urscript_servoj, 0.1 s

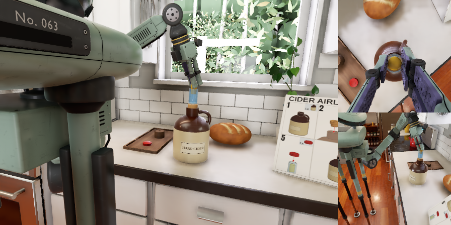R joints -37 121 49 93 66 102 -32, 639 -190 305, 32 -28 -90, -66 -75 0, 22. Torso joints 604. Base. Camera -143 -344 338, 93 30 -19, 31 -95 3
servoj([-0.6511, 2.1035, 0.8545, 1.6213, 1.1528, 1.7779, -0.5537])
rq_move(209)
set_torso([0.604])
set_base([0.000, 0.000, 0.0000])

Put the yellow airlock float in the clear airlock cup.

servoj([-0.6532, 2.1023, 0.8530, 1.6235, 1.1512, 1.7783, -0.5552])
rq_move(219)
set_base([0.000, 0.000, 0.0001])
